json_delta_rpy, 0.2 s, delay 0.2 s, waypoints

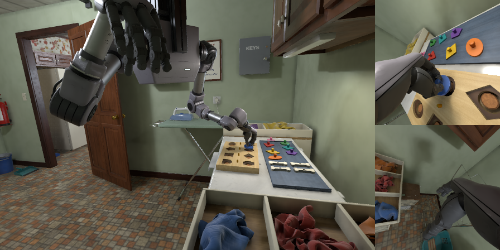R 486 -387 488, 0 0 -100, 100 0 0, 96, tips 15 -12 123, 26 105 124, 5 106 125, -16 106 122, -40 102 103. L 187 429 73, -16 6 -99, -18 -98 -3, 7, tips 15 -37 123, 22 -59 125, 5 -58 125, -12 -43 56, -28 -40 51. Base. Camera 797 -548 460, -75 62 -22, 64 76 -5

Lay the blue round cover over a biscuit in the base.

{"right": {"position": {"x": 0.1, "y": 0.1, "z": 0.0}}, "left": {"position": {"x": 0.0, "y": 0.0, "z": -4.0}, "rotation": {"roll": -0.1, "pitch": 0.0, "yaw": 0.1}, "grip": 0.00, "thumb": {"thumb_x": 3.2, "thumb_y": -22.4, "thumb_z": -9.9}, "index": {"index_x": -0.9, "index_y": 12.3, "index_z": -4.6}, "middle": {"middle_x": 0.0, "middle_y": 12.1, "middle_z": -5.6}, "ring": {"ring_x": 0.2, "ring_y": 0.7, "ring_z": 0.7}, "little": {"little_x": 0.6, "little_y": 1.6, "little_z": 1.4}}, "base": {"forward": -0.1, "left": 0.1, "turn_left": 0.0}}
